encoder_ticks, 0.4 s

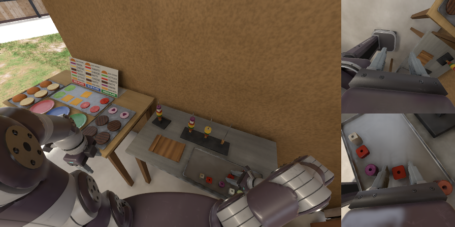R joints 64 61 44 73 70 44 1, 312 -371 25, 49 49 -72, 71 -70 1, 52. L joints 34 2 -14 148 0 44 -129, 244 310 382, 0 0 -100, 100 -9 0, 60. Torso joints 833. Base. Camera 21 0 908, 68 1 -73, 1 -100 0
2776,2746,2551,2882,2847,2554,2057,52,2429,2074,1891,3728,2048,2549,583,60,833,0,0,2048

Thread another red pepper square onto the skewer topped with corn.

2779,2684,2569,2929,2868,2552,2052,58,2430,2074,1891,3728,2048,2549,582,60,833,0,0,2048
